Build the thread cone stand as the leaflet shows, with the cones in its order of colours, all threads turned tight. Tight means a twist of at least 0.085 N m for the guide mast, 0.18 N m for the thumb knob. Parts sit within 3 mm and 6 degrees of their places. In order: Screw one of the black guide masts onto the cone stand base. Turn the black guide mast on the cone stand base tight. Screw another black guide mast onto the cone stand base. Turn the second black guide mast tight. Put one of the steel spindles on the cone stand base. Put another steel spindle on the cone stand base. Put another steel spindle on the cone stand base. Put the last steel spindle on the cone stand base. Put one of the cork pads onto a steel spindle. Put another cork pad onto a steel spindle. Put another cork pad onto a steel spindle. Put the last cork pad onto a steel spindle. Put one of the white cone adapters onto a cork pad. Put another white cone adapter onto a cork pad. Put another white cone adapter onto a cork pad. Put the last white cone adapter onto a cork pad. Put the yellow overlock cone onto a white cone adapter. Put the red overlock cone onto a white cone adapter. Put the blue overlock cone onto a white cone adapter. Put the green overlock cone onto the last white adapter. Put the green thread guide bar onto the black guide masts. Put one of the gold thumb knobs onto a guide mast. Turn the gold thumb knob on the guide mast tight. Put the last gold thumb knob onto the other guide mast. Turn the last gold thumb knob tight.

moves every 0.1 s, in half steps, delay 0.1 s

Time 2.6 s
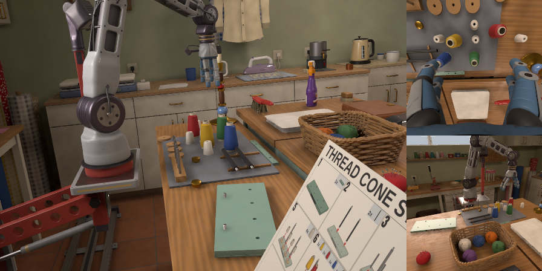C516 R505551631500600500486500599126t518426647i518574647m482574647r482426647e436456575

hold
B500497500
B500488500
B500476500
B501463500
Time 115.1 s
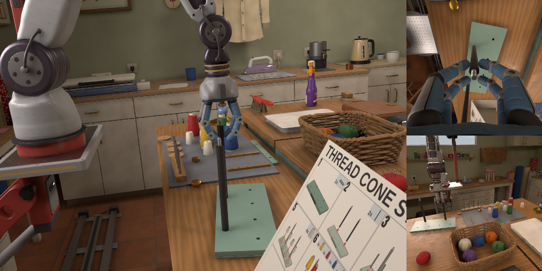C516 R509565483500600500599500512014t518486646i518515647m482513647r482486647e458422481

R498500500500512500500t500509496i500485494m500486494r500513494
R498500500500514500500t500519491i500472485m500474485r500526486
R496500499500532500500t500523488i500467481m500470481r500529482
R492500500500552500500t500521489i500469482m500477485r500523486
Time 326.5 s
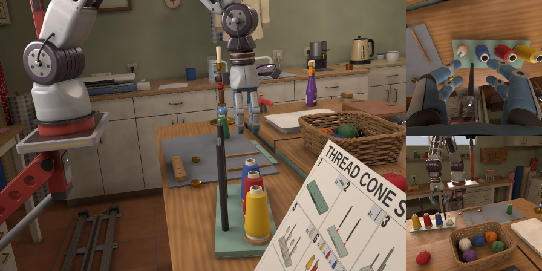C516 R525559489501600500498500400047t518469647i518531647m482532646r482468647e459430509

R492500620
R493512632
R492516634500498500500
R490520637
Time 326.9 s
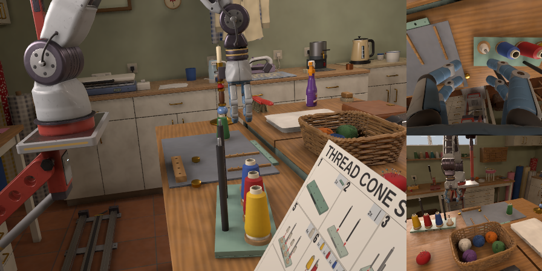C516 R523560515500600499498499400047t518469647i518531647m482532646r482468647e459428521

R490520637502498499500
R490518637
R490518637
R490518637502498501500
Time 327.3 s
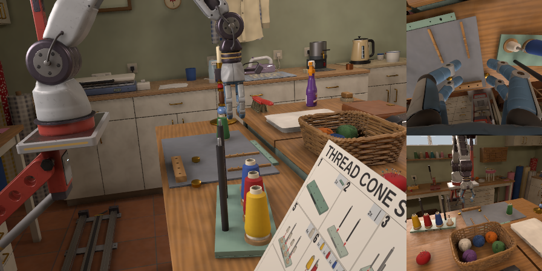C516 R521564542500600499499499400047t518469647i518531647m482532646r482468647e460429535

R492520636
R492518636
R490518637
R490516635502498499500
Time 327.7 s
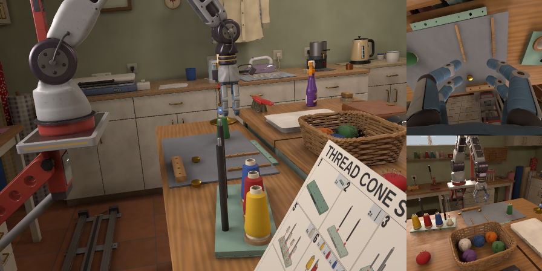C516 R519567570500600500500500400047t518469647i518531647m482532646r482468647e461433550

R492518636
R492518636
R490518637
R490518635500498500500
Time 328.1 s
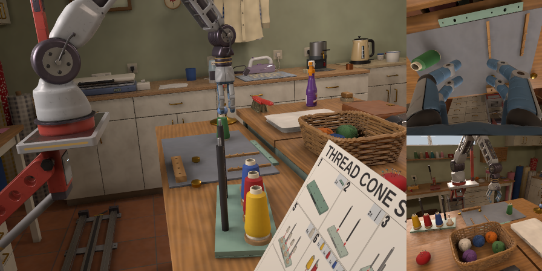C516 R517571597500600500501500400047t518469647i518531647m482532646r482468647e462439565

R492518634
R491520631
R490520622
R494524595
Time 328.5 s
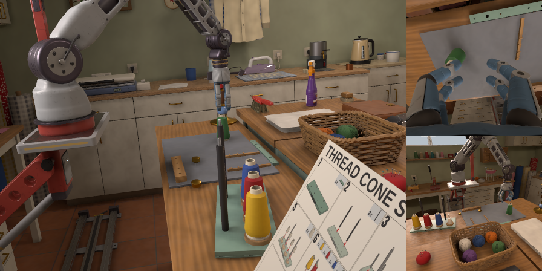C516 R515575623500600499502499400047t518469647i518531647m482532646r482468647e461448580

R495526561
R497522530
R499514511502498499500
R501506502
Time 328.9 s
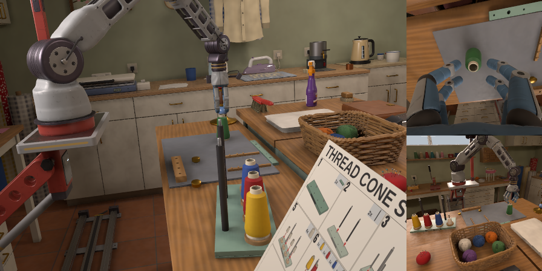C516 R515579632500600500502500400047t518469647i518531647m482532646r482468647e462453585

hold
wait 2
R500504500
R500512500
R500534500
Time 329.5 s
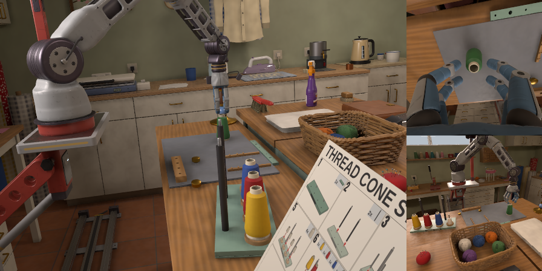C516 R515580632500600500503500400047t518469647i518531647m482532646r482468647e462454586

R501554502
R498560501
R498552501
R500534500
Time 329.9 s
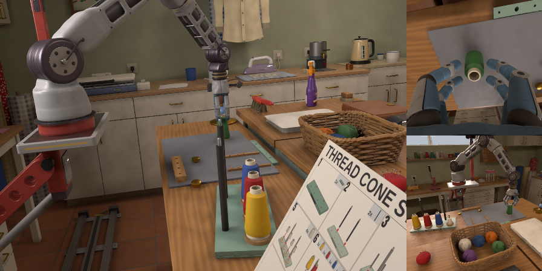C516 R514590632500600500503500400047t518469647i518531647m482532646r482468647e465460588

R502518499
R500504500
hold
hold
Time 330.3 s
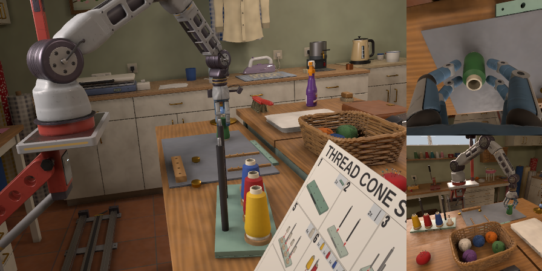C516 R515593632500600500503500400047t518469647i518531647m482532646r482468647e466462589

Rt500503500i500496500m500497500r500504500
Rt500505500i500495500m500495500r500505500
Ri500495500r500505500
Rt500505500i500495500m500495500r500505500
Rt500505500i500495500m500495500r500505500
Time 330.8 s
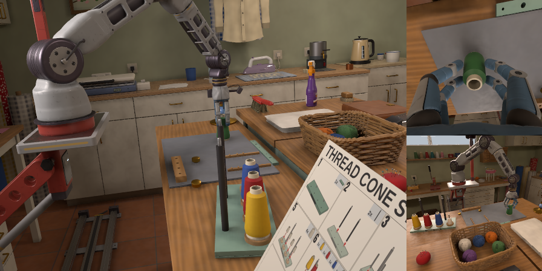C516 R514593632500600500503500400036t518474646i518526647m482527646r482474647e466462589

Rt500505500i500495500m500495500r500505500
Rt500505500i500495500m500495500r500505500
Rt500505500i500495500m500495500r500505500
Rt500505500i500499500m500500501r500500499
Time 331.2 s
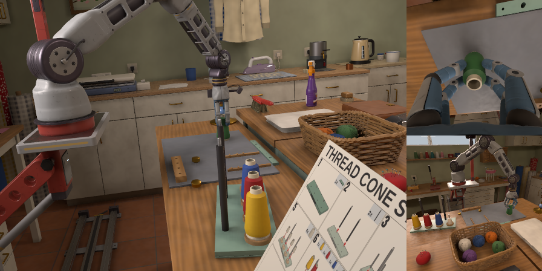C516 R515593632500600500503500400025t518480647i518521647m482522647r482478647e466462589

Rt500503499i500494498m500494498r500506498
Rt500507497i500487495m500487495r500513495
Rr500513496
R500498500
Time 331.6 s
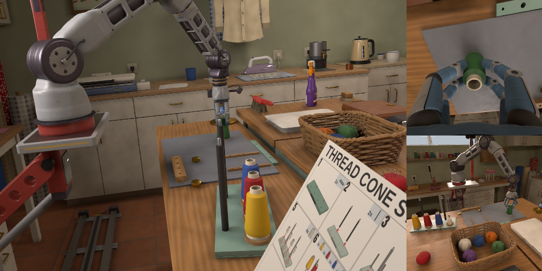C516 R514593632500600500503500400023t518481646i518520646m482521646r482479646e466462589

R500494500m500489497
R500478500t500507497
R499456498i500488496r500513496
R499432490m500488496
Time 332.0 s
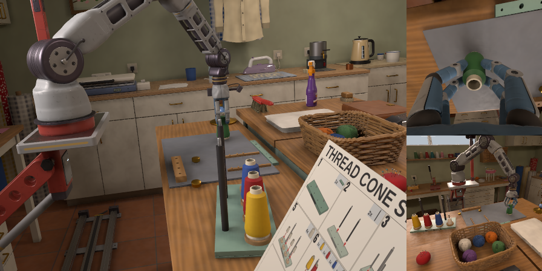C516 R514587632500600500503500400022t518482646i518520646m482521646r482479646e465459588

R503414479500502500500t500508498i500487496m500487496r500514496
R503414456t500509497i500485495m500485495r500516495
R506430426i500484494m500484494r500517494
R506452397
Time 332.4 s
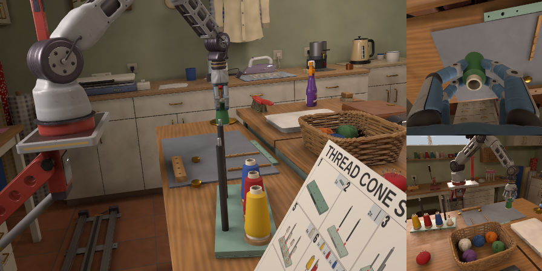C516 R515572621500600500502500400021t519482646i518519646m482520646r482479646e461447579

R508470378500502500500
R509480367i500485495m500485495
R510484363498502501500
R510484363498502501500
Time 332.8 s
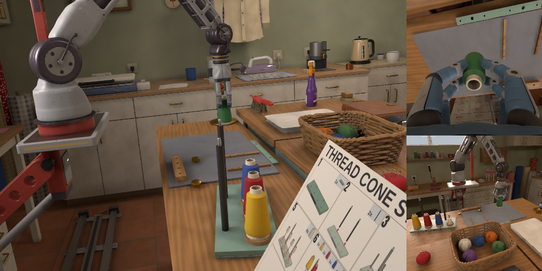C516 R517568598500600501501501400021t519482646i518519646m482520646r482479646e460437564

R508484364
R509484361500502500500
R509484361498504501500
R509486361
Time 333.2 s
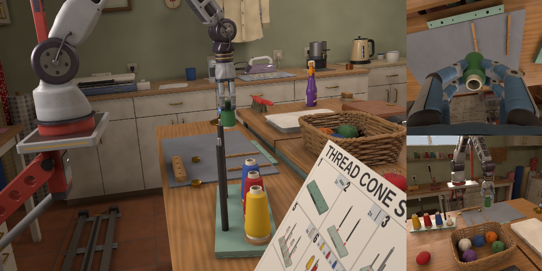C516 R519565570500600501499501400021t519482646i518519646m482520646r482479646e460431549

R508484364498502501500
R507484362
R510484363500502500500
R510486363498502501500
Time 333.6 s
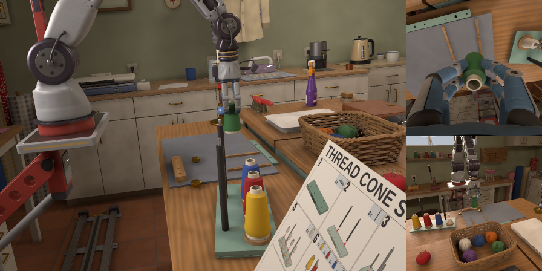C516 R520562542500600501498501400021t519482646i518519646m482520646r482479646e459428535

R507484362498502501500
R507484362498502501500
R508486364
R509494376498502499500
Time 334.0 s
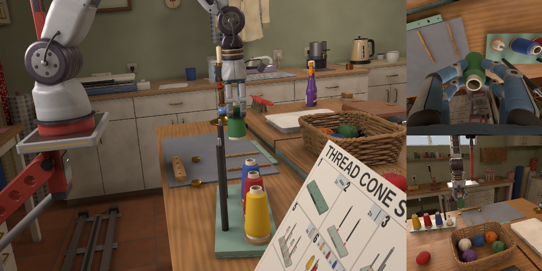C516 R522559512500600501496501400021t519482646i518519646m482520646r482479646e458427521

R506504395
R505518424498502501500
R503528456
R501528481
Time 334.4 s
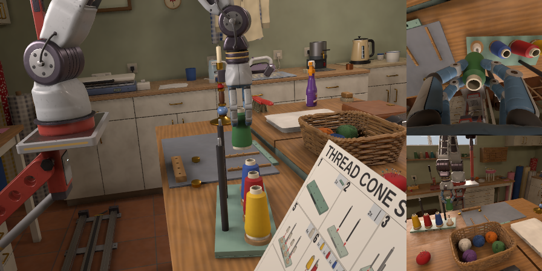C516 R523562498500600500495500400021t519482646i518519646m482520646r482479646e460430513

R501518496
R500510500
hold
R500500500
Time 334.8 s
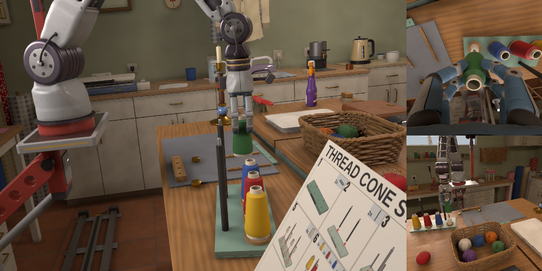C516 R523565498500600500495500400021t519482646i518519646m482520646r482479646e462431512

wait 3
R504500499
R510502499
R516506500
R518510499
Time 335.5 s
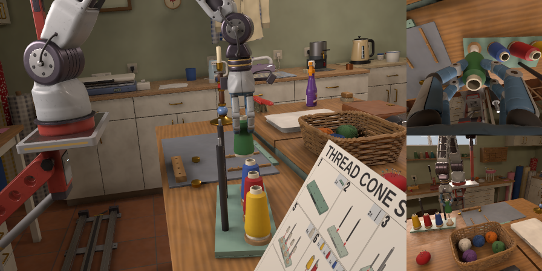C516 R526565498500600500495500400021t519482646i518519646m482520646r482479646e463432512

R514514498
R506518500
R502526501
R500540500
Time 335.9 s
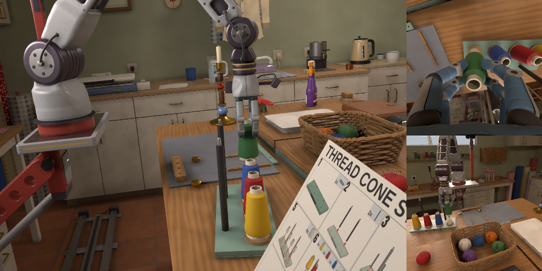C516 R527569498500600500495500400021t519482646i518519646m482520646r482479646e466435511

R500562500
R500576500
R500576500
R500562500
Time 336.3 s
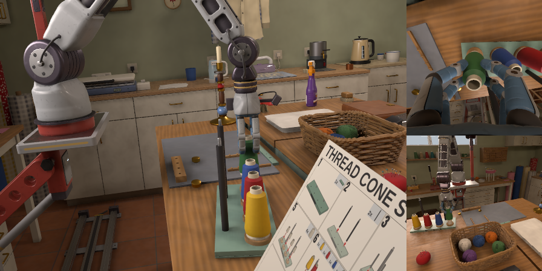C516 R527584497500600500495500400021t519482646i518519646m482520646r482479646e473443510

R500540500
R500520500
R500506500t499510496i501485495m501485495r501517494
Ri501485495m501485495r501517494
